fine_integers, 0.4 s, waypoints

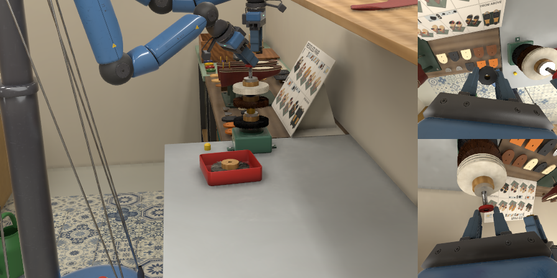R 599 -85 297, 68 17 -71, -24 97 0, 28. L 679 77 308, 0 0 -100, -54 -84 0, 38. Base. Camera -56 -1913 682, 25 91 -32, 96 -28 -4
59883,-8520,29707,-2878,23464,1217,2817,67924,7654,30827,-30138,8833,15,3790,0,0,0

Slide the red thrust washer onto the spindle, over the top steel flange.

59879,-8520,29322,-2878,23452,1219,0,67951,7656,30824,-30140,8833,17,2849,-1,12,3
